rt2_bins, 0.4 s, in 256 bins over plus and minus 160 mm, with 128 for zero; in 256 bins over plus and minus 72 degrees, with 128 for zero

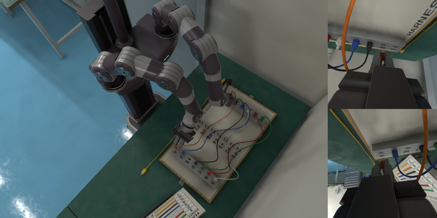R 433 -195 89, 1 -61 -79, 100 1 0, 15. L 472 194 87, 0 61 -79, -100 1 0, 15. Base. Camera 713 -429 1305, -35 26 -90, 75 66 -10

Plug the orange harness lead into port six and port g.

0 128 133 124 129 127 127 255 128 124 124 128 127 129 255 128 128 128
